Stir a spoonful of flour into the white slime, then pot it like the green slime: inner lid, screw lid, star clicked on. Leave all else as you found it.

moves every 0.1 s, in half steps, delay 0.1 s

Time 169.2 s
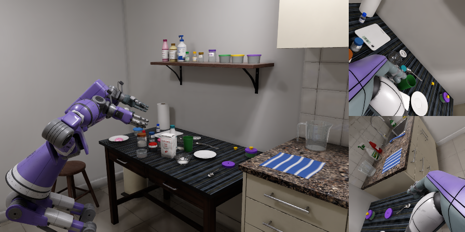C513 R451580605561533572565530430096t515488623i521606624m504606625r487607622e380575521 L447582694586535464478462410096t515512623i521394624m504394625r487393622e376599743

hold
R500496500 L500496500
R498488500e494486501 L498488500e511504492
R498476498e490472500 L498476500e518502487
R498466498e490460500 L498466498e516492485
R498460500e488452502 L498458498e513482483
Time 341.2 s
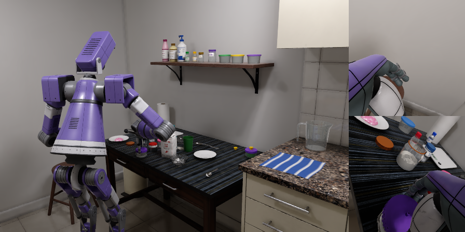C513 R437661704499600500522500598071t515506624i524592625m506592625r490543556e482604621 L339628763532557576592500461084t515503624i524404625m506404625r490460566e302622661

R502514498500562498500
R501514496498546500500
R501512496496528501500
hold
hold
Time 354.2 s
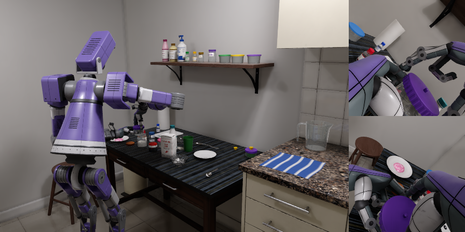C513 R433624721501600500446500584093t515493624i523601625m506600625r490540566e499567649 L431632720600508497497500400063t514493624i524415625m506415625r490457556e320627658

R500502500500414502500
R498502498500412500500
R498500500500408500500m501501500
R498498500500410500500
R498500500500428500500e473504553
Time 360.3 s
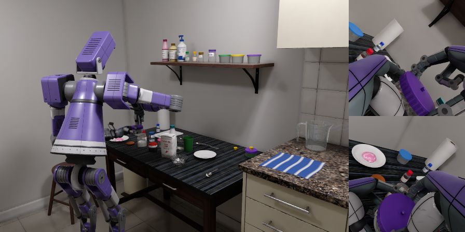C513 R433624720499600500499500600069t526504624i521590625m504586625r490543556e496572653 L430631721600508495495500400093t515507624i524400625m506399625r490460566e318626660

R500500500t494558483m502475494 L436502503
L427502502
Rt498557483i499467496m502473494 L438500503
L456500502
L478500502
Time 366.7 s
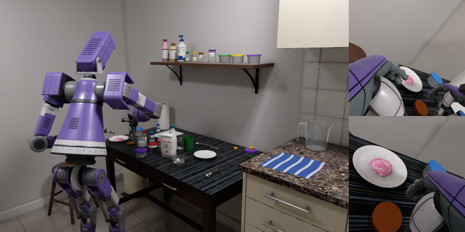C513 R413657767500600499478501597092t515493624i524600625m506600625r490540566e464589685 L381632718573539556563492423092t515507624i524400625m506400625r490460566e303619627

hold
hold
hold
R491514497t500505500i500495500m500495500
R481528495
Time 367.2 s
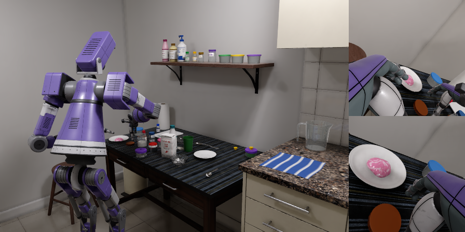C513 R413659768500600500478500598092t515493624i524600625m506600625r490540566e461590686 L381632718573539556563492423092t515507624i524400625m506400625r490460566e302619627

R479536494
R485536495t500504500i500498500m500497500
R489532496t500501500i501500500m499500500e484508501
R498526498i500501500m500501500
R500514500i500501500m500501500
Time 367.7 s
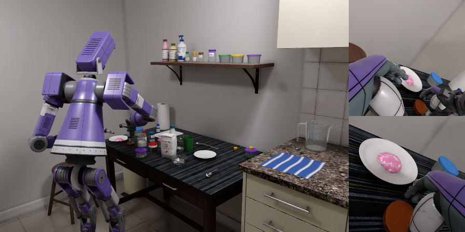C513 R409668767500600500478500598080t515499625i524595625m506595625r490540566e456594686 L381632718573539556563492423092t515507624i524400625m506400625r490460566e302619627

hold
hold
hold
R500500502t500504500i500495500m500495500
hold
Rt500504500i500495500m500495500
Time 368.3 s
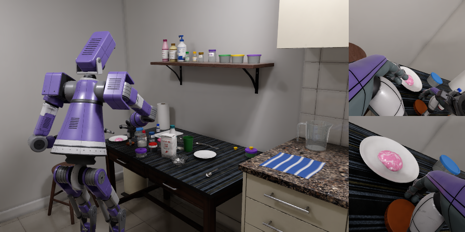C513 R408669767500600500478500598077t515501625i524593625m506593625r490540566e455594686 L381632718573539556563492423092t515507624i524400625m506400625r490460566e302619627

Rt500504500i500495500m500495500
Rt500504500i500495500m500495500
Rt500504500i500495500m500495500
Rt500504500i500495500m500495500
Rt500504500i500495500m500495500
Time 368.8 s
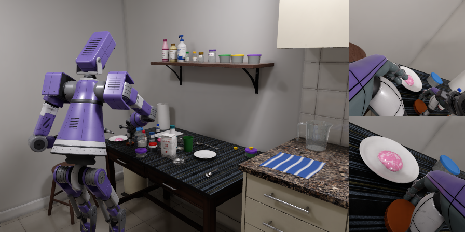C513 R408669767500600500478500598064t515506625i524585625m506585625r490540566e455594686 L381632718573539556563492423092t515507624i524400625m506400625r490460566e302619627

Rt500499500i500499500m500495500
Rt500507500i500497500m500498500
Rt500516499i499494500m500495499r500500497
Rt501523498i499491499m500492498
Rt501520498i499490499r500500497
Rt501521498i499488499m500489498r500500497
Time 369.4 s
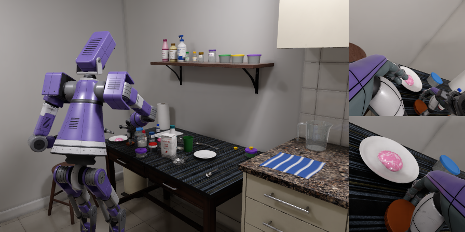C513 R408669767500600500478500598059t515509624i524583625m506583625r490540564e455594686 L381632718573539556563492423092t515507624i524400625m506400625r490460566e302619627

hold
Rr500500497
hold
R500488500r500501497 L505504507500504500500t500502500i500498500m500498500
R500466500 L516512522500510500500
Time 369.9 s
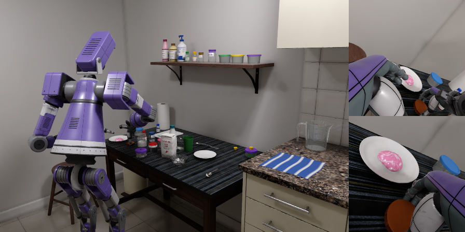C513 R408669767500600500478500598059t515509624i524583625m506582625r490540559e455594686 L381632718574539556563492422092t515507624i524400625m506400625r490460566e302619627

R502444500500496500500 L527522538502518500500t500501500
R506426501500488500500r500501498 L536530553502528502500
R511410502500482500500 L542536564502532502500e483508600
R512404500498478500500 L544538567504532501500e490504607
R518402501498472500500t502522498r500502499 L546538567504534501500
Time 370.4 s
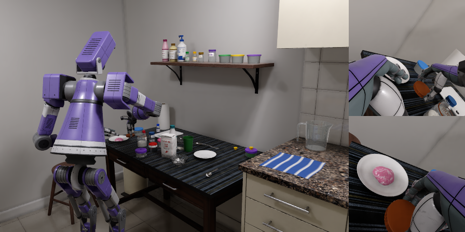C513 R410650767500600500469500595059t515509624i524583625m506582625r490542556e463587687 L391639731584538539544495410096t515509624i524398625m506398625r490460566e301622644

R529400501500464500500 L548540569502536502500
R543418501500456500500 L549540571502536502500
R559452502498448500500 L546538569504534501500
R570482504498444500500 L544536565504532501500
R572506504498442500500 L543536562502530502500
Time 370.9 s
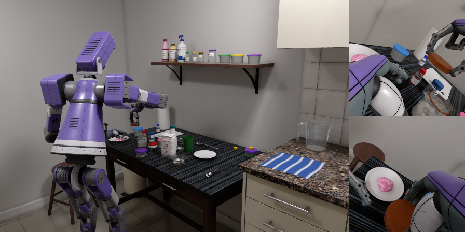C513 R421630767501600500434500575059t515509625i524583625m506582625r490544555e474574686 L404650748592537512513499401096t515509624i524398625m506398625r490460566e304620672

R563522503500442500500 L536530555503526504500
R549530502500444500500 L526520542502520502500
R531530501500452500500 L514512522500512502500
R518524499500464500500 L505506507
R510514500502480500500
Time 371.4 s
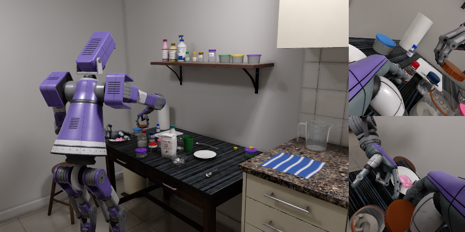C513 R435636768499600499406500535059t515509625i524583625m506582625r490544555e467576690 L412656758592539495495500400096t515509624i524398625m506398625r490460566e312614691

R506506501
hold
R500500500500500498500
R500500500
R497504492 L510502500
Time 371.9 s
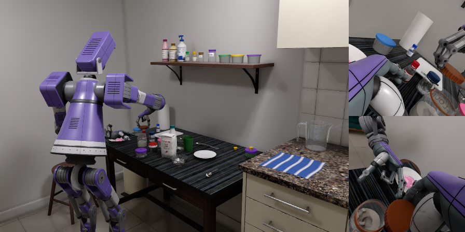C513 R436637768500600500405500530059t515509625i524583625m506582625r490544555e464576692 L412656758592539495495500400096t515509624i524398625m506398625r490460566e312613692

R494510477 L526508500
R491516461e541510468 L544514496
R488520451 L554520497
R486524456 L556520496
R492526475 L544516496
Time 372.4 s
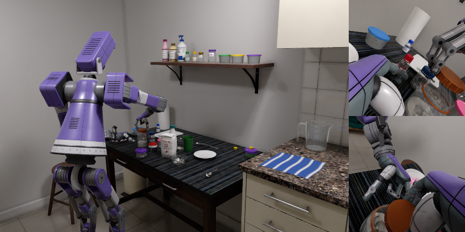C513 R433641759500600500405500530059t515509625i524583625m506582625r490544555e471578686 L422659758592539495495500400096t515509624i524398625m506398625r490460566e321616692

R496520490 L536512498
L531510501
L528510499
L526510500
L520508499
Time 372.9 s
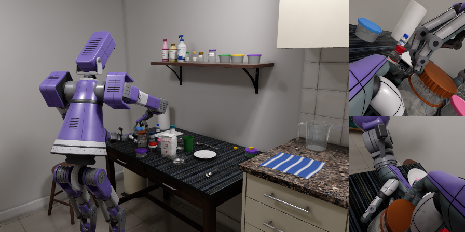C513 R433644757500600500405500530059t515509625i524583625m506582625r490544555e473581683 L431663757592539495495500400096t515509624i524398625m506398625r490460566e333617690

hold
hold
hold
Lt500496500i500504500m500503500
Lt500494500i500506500m500505500
Lt500494500i500505500m500505500
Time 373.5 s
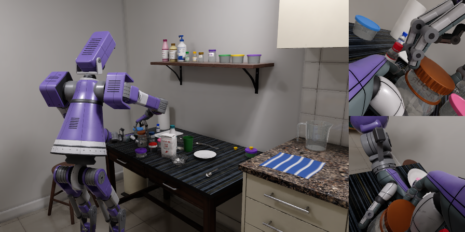C513 R433644757500600500405500530059t515509625i524583625m506582625r490544555e473581683 L433663757592539495495500400094t515508624i524399625m506398625r490460566e336617690

Lt500495500i500505500m500505500
Lt500494500i500506500m500505500
Lt500494500m500505500
Lt500494500i500505500m500505500
Lt500494500i500506500m500505500
